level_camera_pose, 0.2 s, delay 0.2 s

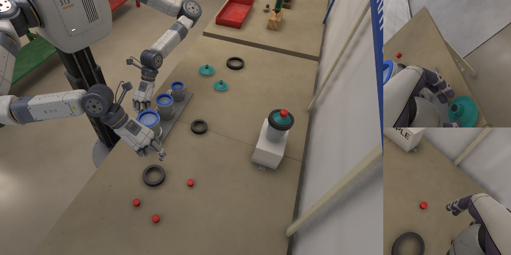R -150 639 422, 0 100 0, 92 0 -40, 96, tips 15 -10 124, 24 104 125, 6 105 126, -9 40 66, -21 39 59. L -223 777 737, 0 100 0, 40 0 92, 36, tips 15 -20 125, 24 -71 126, 6 -70 126, -10 -40 66, -21 -39 59. Base. Camera 1731, 0 78 63, 100 1 0
R463660356500600500592500460096t500500500i500500500m500500500r500500500l500500500 L444694434500600500540500592036t500500500i500500500m500500500r500500500l500500500 B500500500

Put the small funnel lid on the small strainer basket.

Ri500501500 L444697434500600500540500592029t500495500i500503500m500501500r500499500l500500501
